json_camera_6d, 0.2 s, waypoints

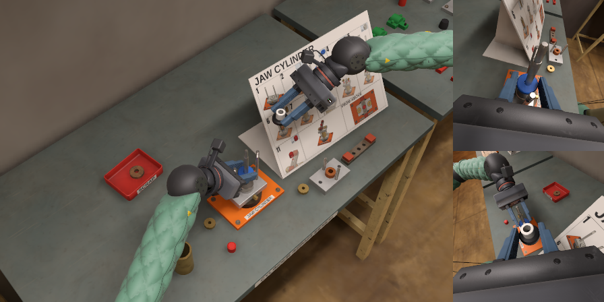R 130 -86 1273, -74 64 21, -44 -70 56, 37. L 46 48 1323, 63 -12 77, 67 58 -46, 38. Base. Camera 2060, -2 -61 -79
{"right": {"position": [0.130, -0.086, 1.273], "rotation": [-0.504, -0.320, -0.802, -0.442, -0.702, 0.558], "gripper": 0.037}, "left": {"position": [0.046, 0.048, 1.323], "rotation": [0.391, -0.805, -0.447, 0.673, 0.581, -0.458], "gripper": 0.038}, "base": [0.000, 0.000, 0.000]}

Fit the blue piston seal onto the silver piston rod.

{"right": {"position": [0.131, -0.086, 1.274], "rotation": [-0.504, -0.320, -0.802, -0.442, -0.702, 0.558], "gripper": 0.027}, "left": {"position": [0.046, 0.067, 1.347], "rotation": [0.394, -0.804, -0.446, 0.673, 0.582, -0.456], "gripper": 0.000}, "base": [0.000, 0.000, 0.000]}
